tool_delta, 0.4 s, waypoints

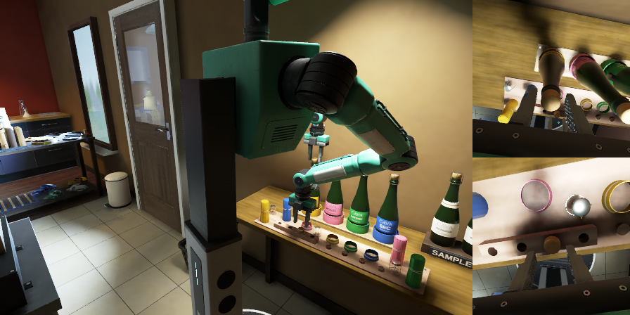R 274 627 1034, -1 100 1, 75 1 -67, 44. L 380 399 1243, -1 100 0, 74 1 -68, 41. Base. Camera 700, -1 30 96, 100 2 0

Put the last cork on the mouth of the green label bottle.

R499500530 L501498501500500500507 B500500500
